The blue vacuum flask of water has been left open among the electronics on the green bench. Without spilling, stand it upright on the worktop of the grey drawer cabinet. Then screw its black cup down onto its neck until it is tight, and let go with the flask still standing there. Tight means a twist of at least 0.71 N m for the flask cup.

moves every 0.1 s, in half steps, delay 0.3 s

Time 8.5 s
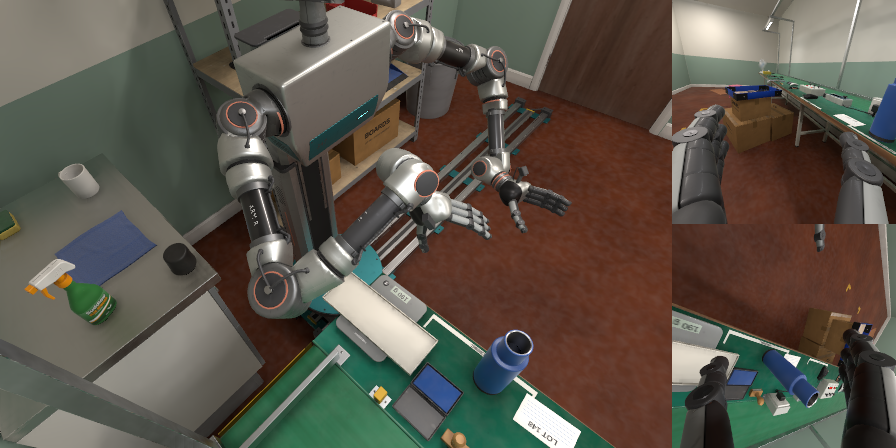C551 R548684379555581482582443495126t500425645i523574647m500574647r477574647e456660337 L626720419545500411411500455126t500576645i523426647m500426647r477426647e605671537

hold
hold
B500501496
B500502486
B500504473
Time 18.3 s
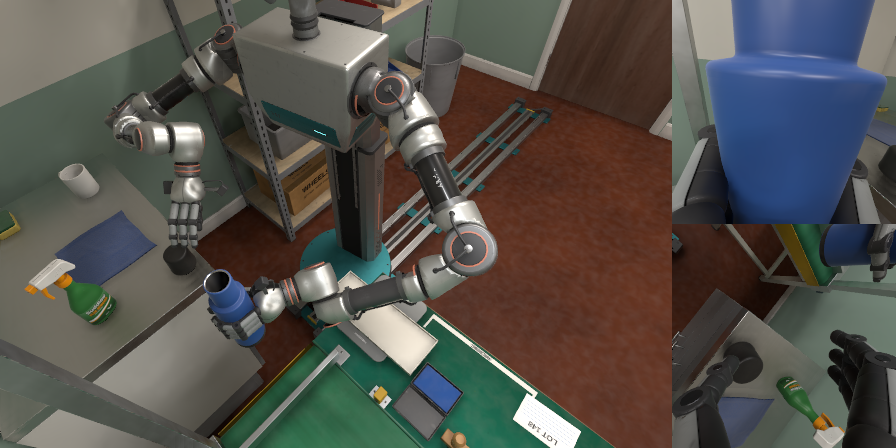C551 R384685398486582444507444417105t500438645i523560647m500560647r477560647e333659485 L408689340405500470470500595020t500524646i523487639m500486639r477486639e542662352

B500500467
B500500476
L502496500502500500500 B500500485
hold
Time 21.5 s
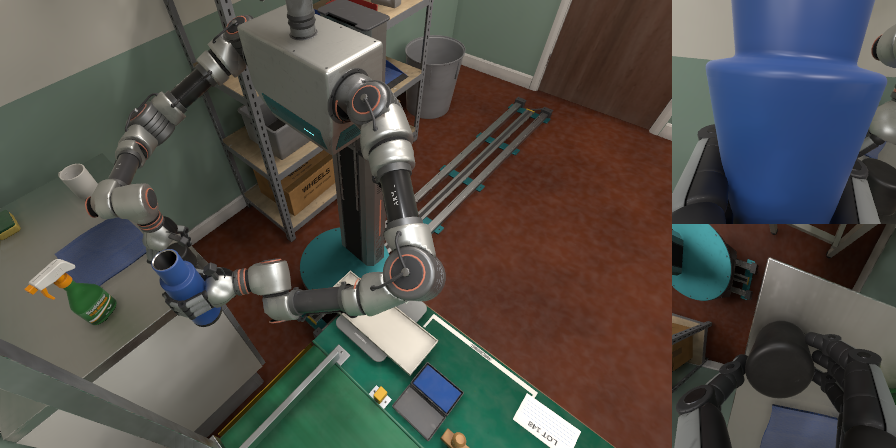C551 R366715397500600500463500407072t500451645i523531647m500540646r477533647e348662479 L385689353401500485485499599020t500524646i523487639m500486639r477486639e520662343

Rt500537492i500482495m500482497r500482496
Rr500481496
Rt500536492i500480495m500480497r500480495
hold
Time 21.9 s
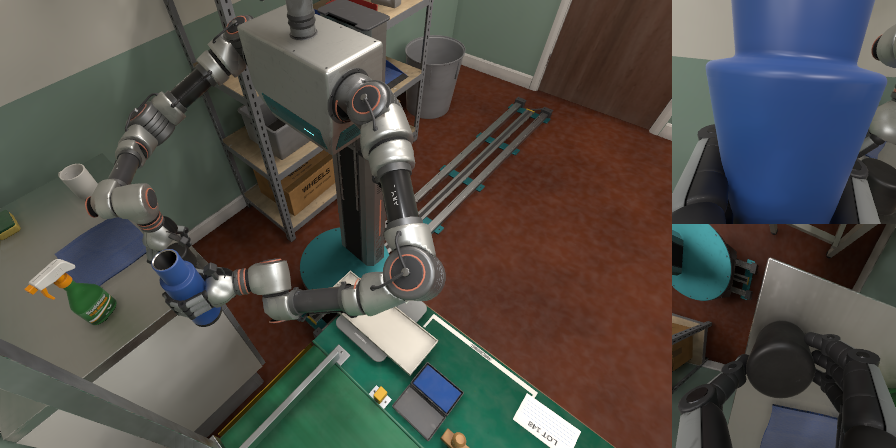C551 R366715397500600500463500407066t500455645i523531647m500538646r477532646e348662479 L385689353401500485485499599020t500524646i523487639m500486639r477486639e520662343

hold
R500480502
R498456500
R492430499
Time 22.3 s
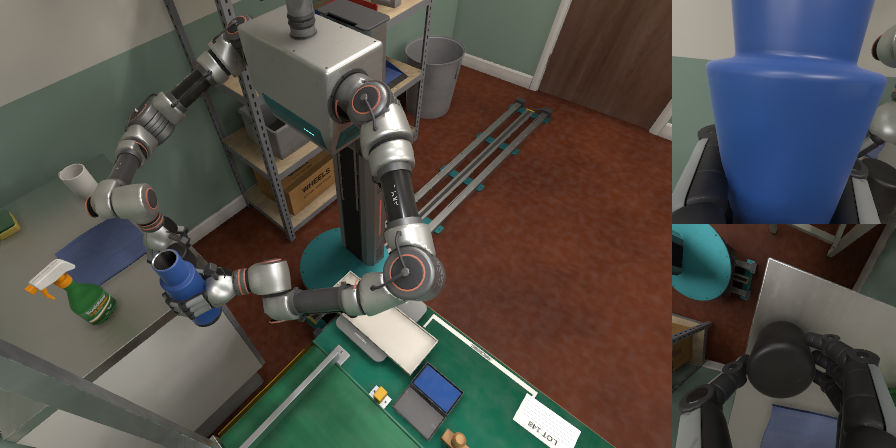C551 R366715397500600500463500407066t500455645i523531647m500538646r477532646e348662479 L385689353401500485485499599020t500524646i523487639m500486639r477486639e520662343

R486408500e483436492 L500498502
R480396499e479414495 L497498506500502498500
R475394497500498500500e483406492 L491498511
R473392498e487408496 L484498518500504498500
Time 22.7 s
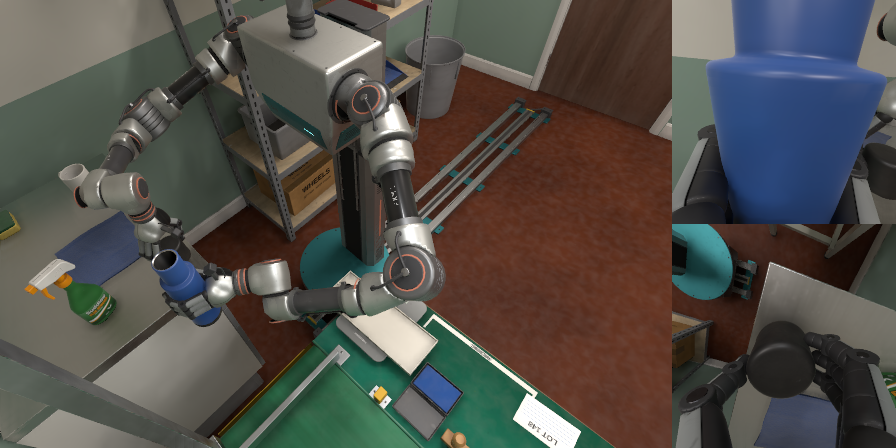C551 R364700397500600500463500407066t500455645i523531647m500538646r477532646e345653478 L385689353401500485485499599020t500524646i523487639m500486639r477486639e520662344

R471392498e494418497 L477498525500508498500
R471394498500498500500e499414496 L470498530500510498500
R473394498e504414497 L463498539500512498500
R473392498e509418495 L458498544500514498500
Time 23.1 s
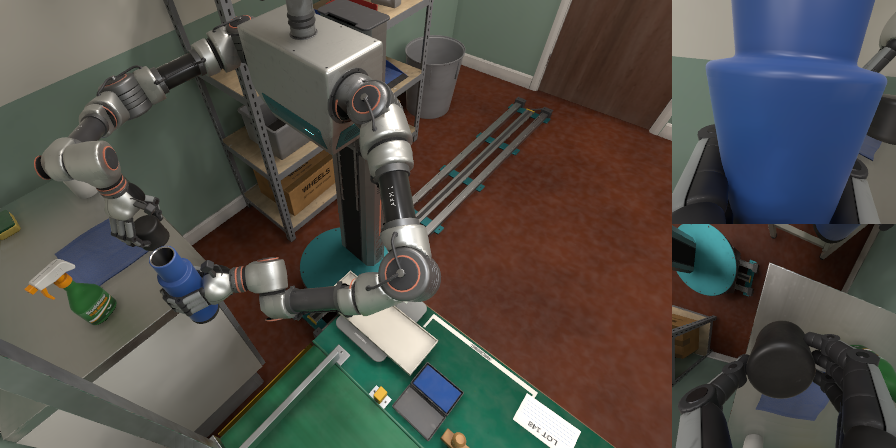C551 R358676397500600500463500407066t500455645i523531647m500538646r477532646e342633477 L382689357401499489489500599020t500524646i523487639m500486639r477486639e516663344

R473394498e515420492 L454498551500514498500
R475398497500498500500 L451500553499516496500
R478404499e523432491 L449502553499516496500
R482424498e521442493 L448498551500516498500
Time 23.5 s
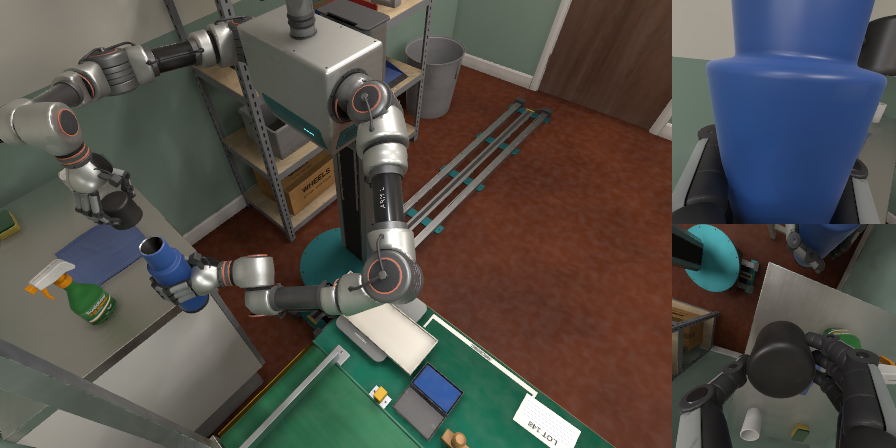C551 R352653396500600500464500407066t500455645i523531647m500538646r477532646e344615476 L372689367400499499499500600020t500524646i523487639m500486639r477486639e506666344

R488450500 L451498553500516498500
R494476501 L451500553499516496500
R498492500 L452500549499516496500
L456504544499512496500
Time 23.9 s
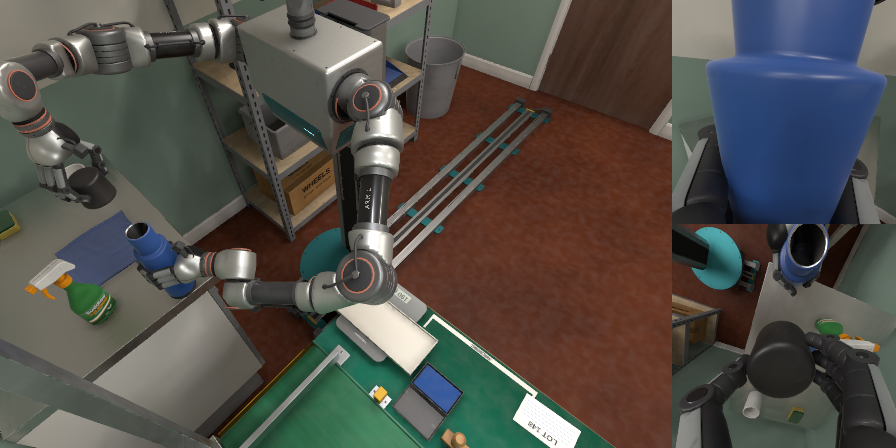C551 R348635395500600500465500406066t500455645i523531647m500538646r477532646e348603475 L359690381401500513513500599020t500524646i523487639m500486639r477486639e493667345

L463506539500510498500
L472512532
L479514523e469504512
L486514516e479504509
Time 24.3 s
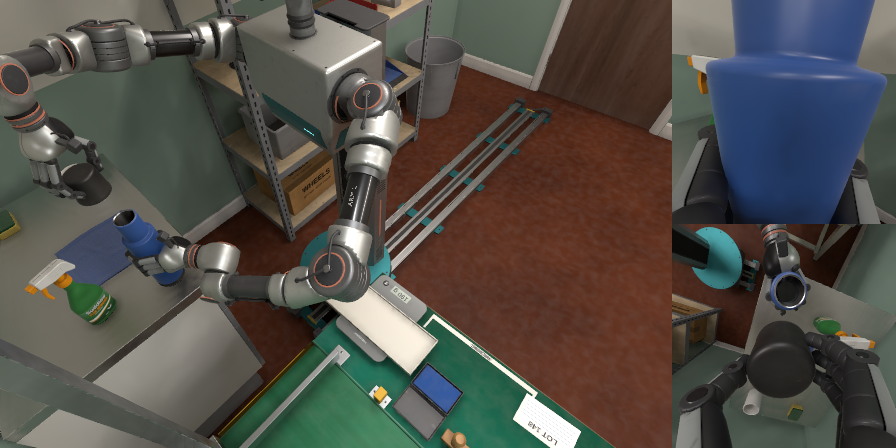C551 R347635395500600500465500406066t500455645i523531647m500538646r477532646e348603474 L350691391402499522522500598020t500524646i523487639m500486639r477486639e481665348

L491508509e489506508
L497502505e496502503
Le498500500
hold
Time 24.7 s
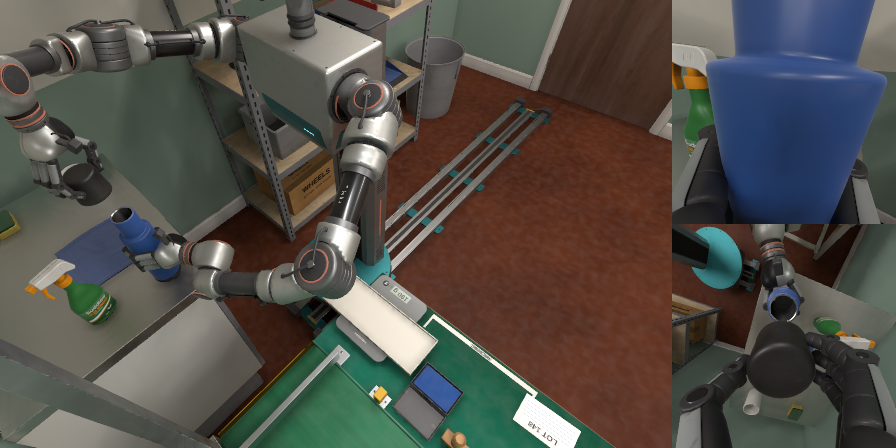C551 R347635395500600500465500406066t500455645i523531647m500538646r477532646e348603474 L347695394402500522522500598020t500524646i523487639m500486639r477486639e476666350

hold
hold
L500498502
L500500502498502498500
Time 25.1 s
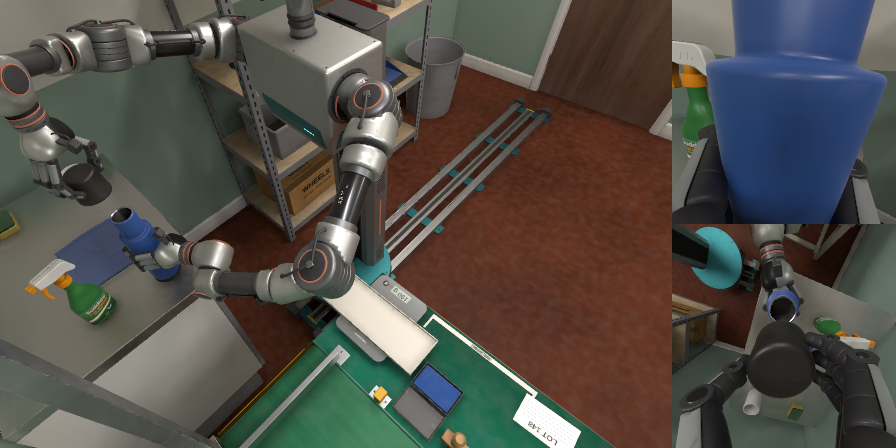C551 R347635395500600500465500406066t500455645i523531647m500538646r477532646e348603474 L347695394402500522522500598020t500524646i523487639m500486639r477486639e475666350

L500504502
L500508500
L500510500
L502508500497500496500
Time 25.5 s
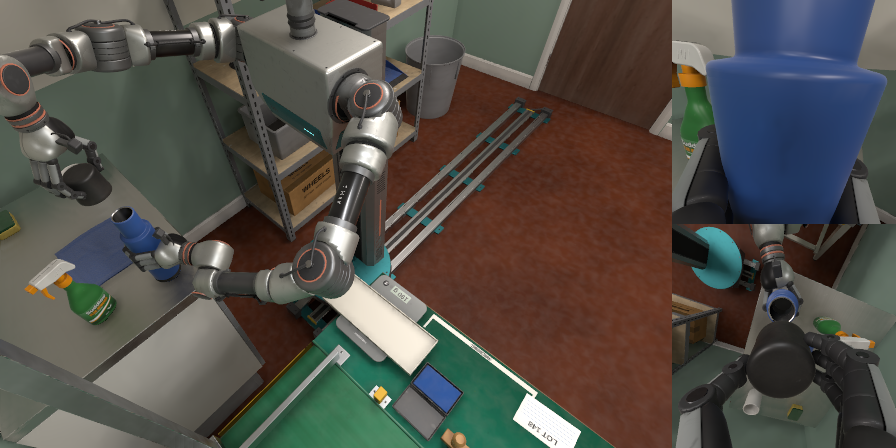C551 R347635395500600500465500406066t500455645i523531647m500538646r477532646e348603474 L347695394403500523523501597020t500524646i523487639m500486639r477486639e475666350

L502508500
L502512500
L502498502
hold
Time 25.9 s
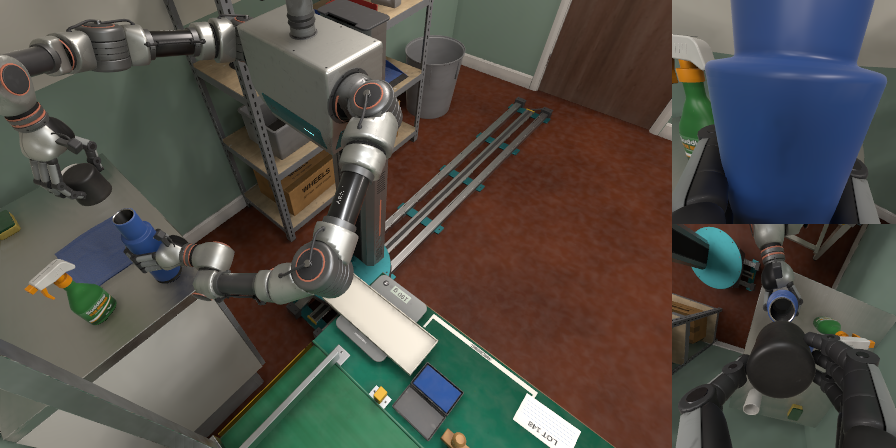C551 R347635395500600500465500406066t500455645i523531647m500538646r477532646e348603474 L347697394403501523523501597020t500524646i523487639m500486639r477486639e474666351

L500498498
hold
hold
hold
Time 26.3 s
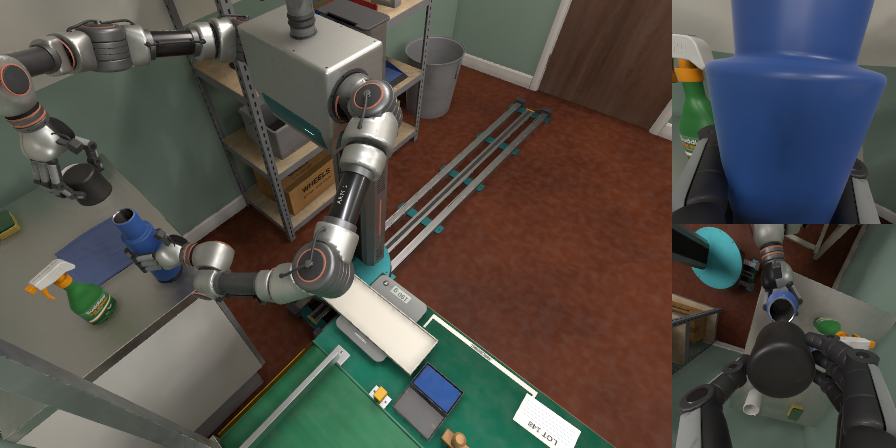C551 R347635395500600500465500406066t500455645i523531647m500538646r477532646e348603474 L347697394403501523523501597020t500524646i523487639m500486639r477486639e475666350

R508506497500498500500
R517516494500496500500
R527526488500492500500
R534536483500490500500
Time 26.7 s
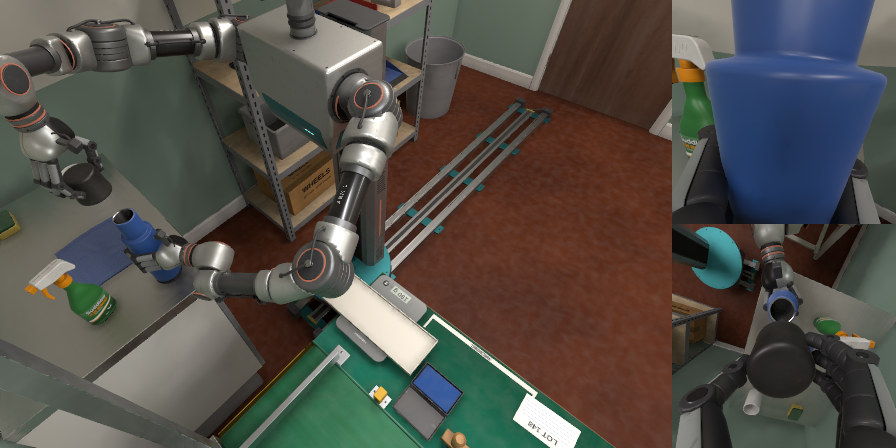C551 R348636395500600500466500406066t500455645i523531647m500538646r477532646e348603474 L347697394403501523523501597020t500524646i523487639m500486639r477486639e475666350

R534544483500492500500
R529546488500494500500
R515538494500496500500
R504528501
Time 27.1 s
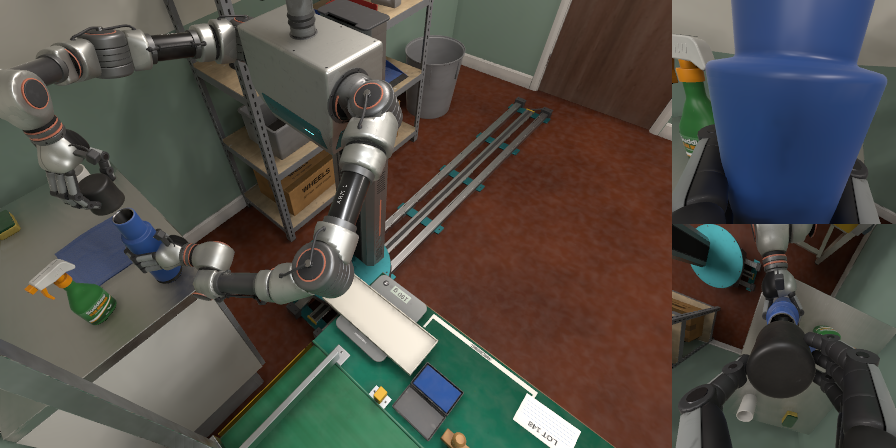C551 R355644392500600500472500404066t500455645i523531647m500538646r477532646e349607472 L347697394403501523523501597020t500524646i523487639m500486639r477486639e475666350

R500512502
hold
hold
hold
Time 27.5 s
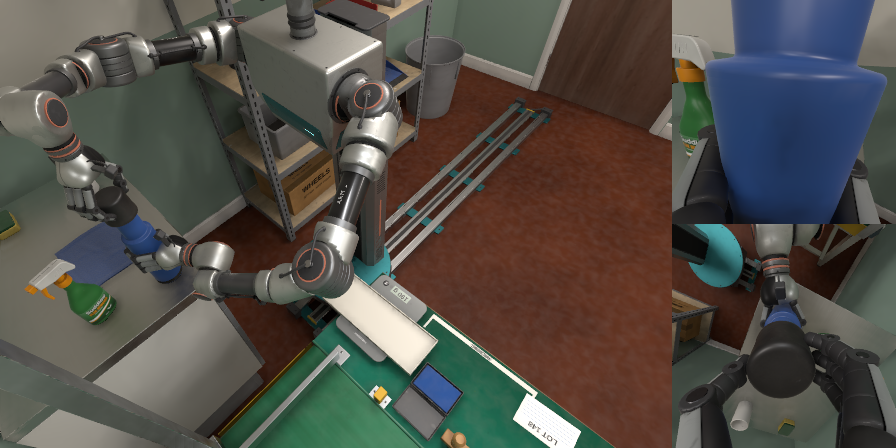C551 R356650391500600500473500404066t500455645i523531647m500538646r477532646e348610472 L347697394403501523523501597020t500524646i523487639m500486639r477486639e475666350

hold
R500502500
R500506500
R500508500
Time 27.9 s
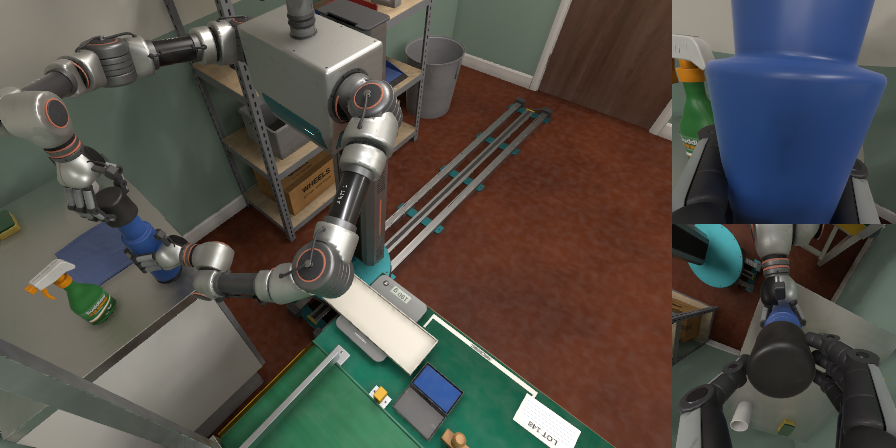C551 R356650391500600500473500404066t500455645i523531647m500538646r477532646e348610472 L347697394403501523523501597020t500524646i523487639m500486639r477486639e475666350

R500510502
R502510502
R502510500
R500508500
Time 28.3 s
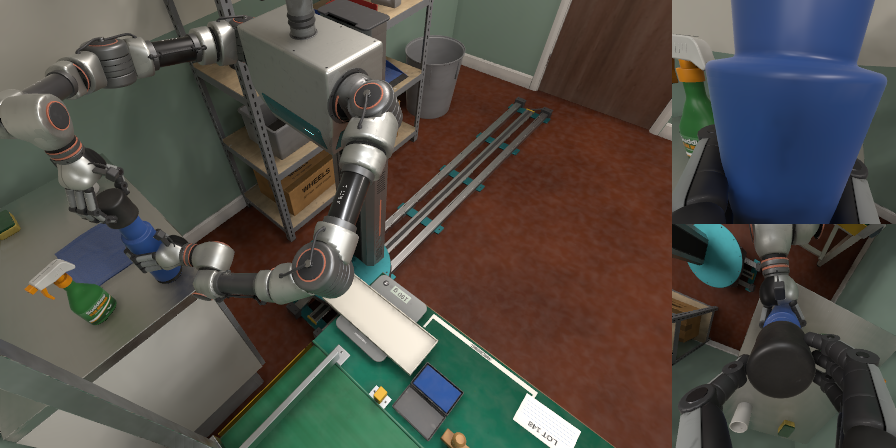C551 R356652391500600500473500404066t500455645i523531647m500538646r477532646e348611472 L347697394403501523523501597020t500524646i523487639m500486639r477486639e475666350

hold
hold
hold
hold
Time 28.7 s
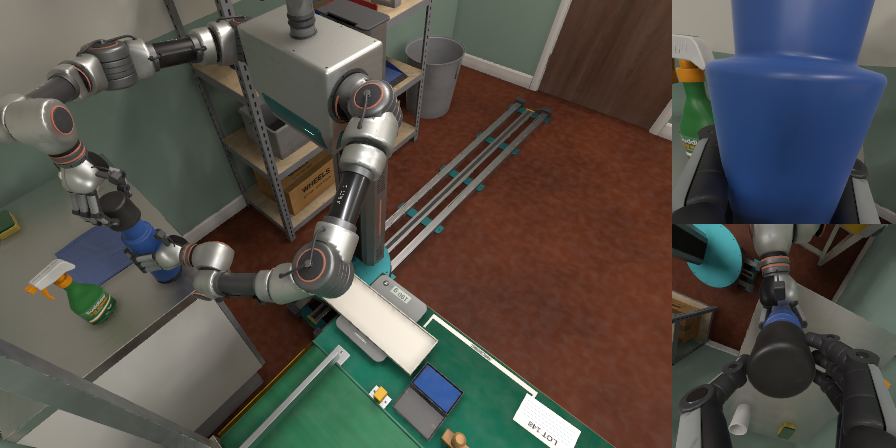C551 R356654391500600500473500404066t500455645i523531647m500538646r477532646e347612472 L347697394403501523523501597020t500524646i523487639m500486639r477486639e475666350

R502516502
R502534502
R500540500 L500500500
R500540502
